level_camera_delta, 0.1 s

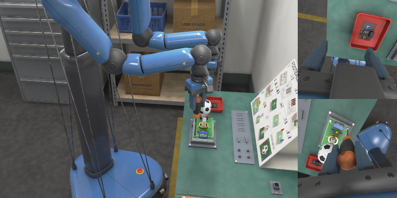R 167 837 1074, 0 100 0, -88 0 -47, 33. L 268 929 1392, 0 100 0, -15 0 -99, 84. Base. Camera 1045, -2 60 80, 100 3 0

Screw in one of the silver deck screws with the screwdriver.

R500504500500491500467 L500500500 B500500500
